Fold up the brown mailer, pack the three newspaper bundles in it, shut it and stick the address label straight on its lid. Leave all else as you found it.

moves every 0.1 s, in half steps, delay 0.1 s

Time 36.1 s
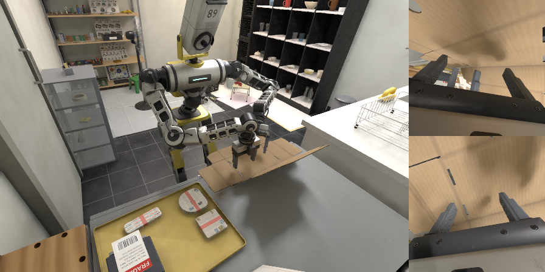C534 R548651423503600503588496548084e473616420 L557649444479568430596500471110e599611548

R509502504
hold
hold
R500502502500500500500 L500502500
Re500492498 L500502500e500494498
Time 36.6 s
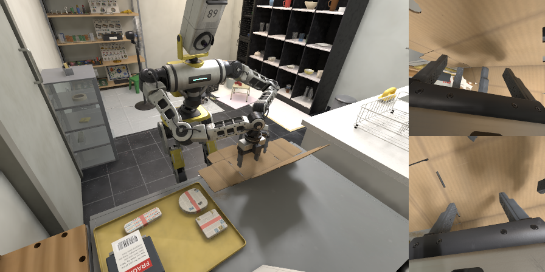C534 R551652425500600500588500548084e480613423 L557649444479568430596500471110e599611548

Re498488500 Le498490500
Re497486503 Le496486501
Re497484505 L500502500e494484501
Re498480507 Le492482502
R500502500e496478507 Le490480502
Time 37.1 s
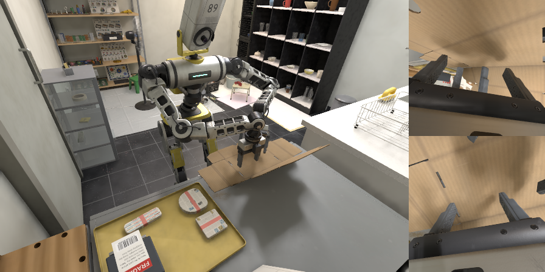C534 R551652425500600500588500548084e480610424 L558649444479568430596500471110e599608548

Re496476507 Le490478502
Re498474507 Le490476500
Re498472509 Le490476500
Re498474509 Le490478500
Re500476508 Le490480500
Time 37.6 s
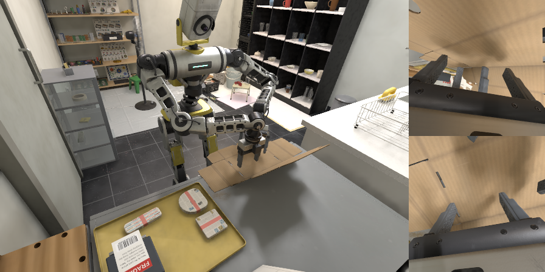C534 R551652425500600500588500548084e479603426 L557649444479568430596500471110e596601548

Re499478506 Le492482500
R500498500e499482506 Le494484499
Re501488504 L500500502
L500498500
hold
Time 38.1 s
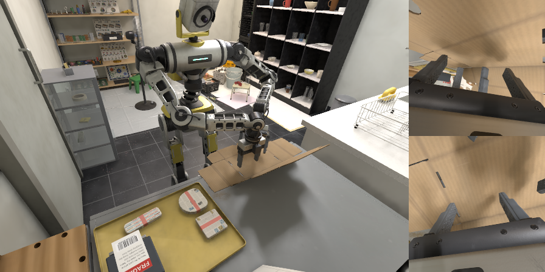C534 R551652425500600500588500548084e479597428 L557649444479568430596500471110e594597548

hold
hold
hold
R500502500 L498500509500500500464
R503520503500496500500 L491506547502498500500
R506538507500492500500 L483512589502496500460
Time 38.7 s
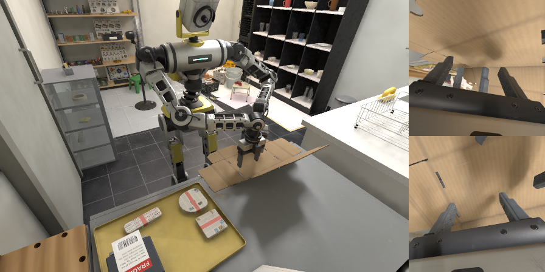C534 R551653425500600500588500548084e478597428 L557649446479568430596500471075e594596549

R505538505500494500500 L477514607500496500463
R502528501 L476514605500496500460
R498528500 L479514600500496500463e487444563
L482516593500496500500e488446552
L490538558
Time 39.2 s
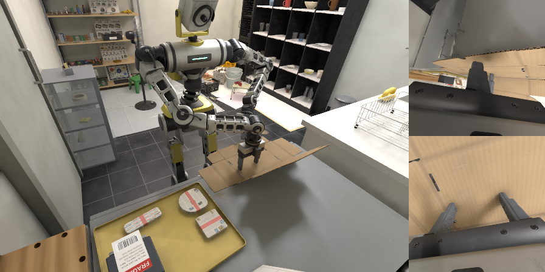C534 R552657426500600500586500551084e480598430 L551652474482568429597500475000e591584568

L501566512
L515566478
L525544461
L521502468
L511462485
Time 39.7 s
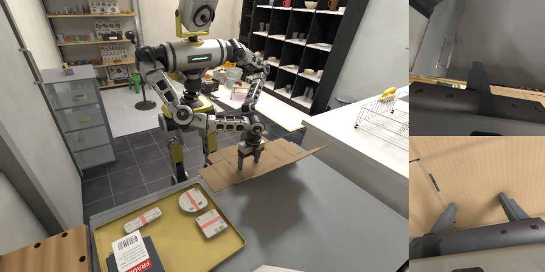C534 R552657426500600500586500551084e480598430 L552665474482568429597500476000e587589569

L509438485504500499500
L513430476510500498500
L517434469516500496500
L520446464523500494500
L523458459529500493500
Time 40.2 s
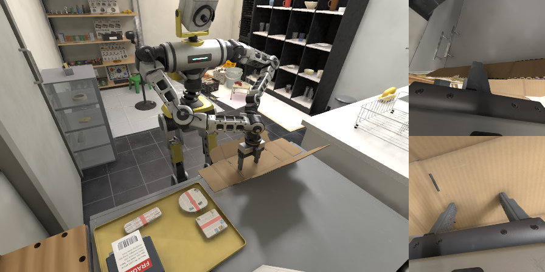C534 R552657426500600500586500551084e480598430 L556650469485575436597500477000e596580563

L524466455531502492500
L525474449525502494500
L528484446516502496500
L528500448
L527512452
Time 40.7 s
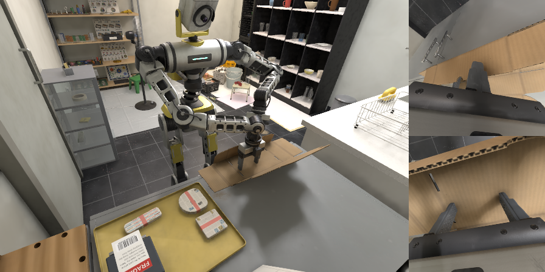C534 R552657426500600500586500550084e480598430 L563644457489589455597500476000e599588548

L519512467
L510504483
hold
hold
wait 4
L493492512
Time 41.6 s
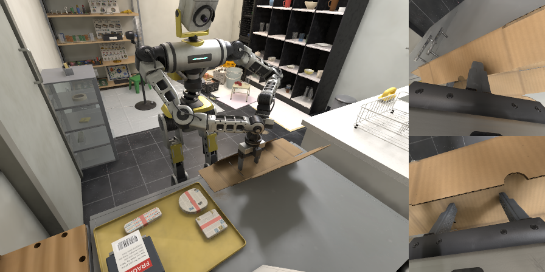C534 R552657426500600499586500550084e480598430 L566646452489589455597500476000e599591543

L477484539
L464500562500500500500
L458526572
L476530561507486511500
L504516542514466525500
